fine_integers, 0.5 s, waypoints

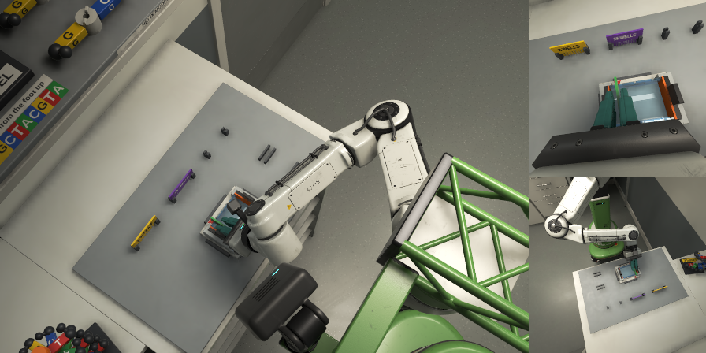R 730 32 77, 68 -1 -73, 0 -100 1, 13. Base. Camera 439 283 1303, 21 -31 -93, -83 -55 -1
73019,3244,7683,29151,73,11462,1286,0,0,0

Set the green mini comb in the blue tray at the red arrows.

72852,3291,10461,29149,72,11463,5286,-5,2,3
